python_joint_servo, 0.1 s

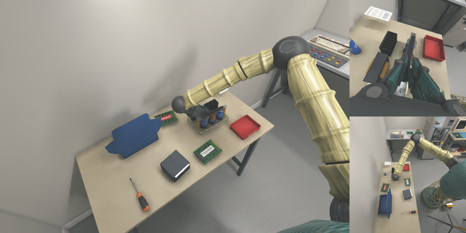R joints 115 32 41 98 90 94 155, 752 -354 155, -11 -69 -72, -99 16 0, 13. Torso joints 723. Base. Camera 290 169 970, 53 -35 -77, -63 -77 -9
arm.servo_j([2.011, 0.555, 0.711, 1.702, 1.563, 1.640, 2.709])
arm.gripper.move(0.013)
torso.move(0.723)
base.move(0.000, 0.000, 0.000)

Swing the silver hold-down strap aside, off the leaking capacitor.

arm.servo_j([2.016, 0.562, 0.714, 1.706, 1.565, 1.637, 2.706])
arm.gripper.move(0.000)
